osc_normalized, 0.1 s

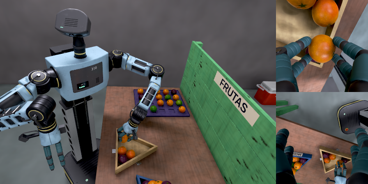R 402 -318 324, 0 0 -100, -96 29 0, 112, tips 19 -66 131, 19 66 131, -19 66 131, -19 -66 131. L 384 57 94, -25 -24 -94, -38 -87 32, 36, tips 19 26 130, 19 -26 130, -19 -27 131, -19 26 131. Base. Camera 891 -398 928, -56 59 -58, 68 73 8

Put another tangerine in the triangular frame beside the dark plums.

[0.000, 0.000, 0.000, 0.000, 0.000, 0.000, -1.00, 0.000, 0.000, 0.000, 0.000, 0.000, 0.000, 0.000, 0.000, 0.000, 0.000, 0.000, 0.000, 0.001, 0.000, -0.061, 0.000, 0.000, 0.000, 0.63, 0.000, 0.000, 0.000, 0.000, 0.000, 0.000, 0.000, 0.000, 0.000, 0.000, 0.000, 0.000, 0.000, 0.000, 0.000]
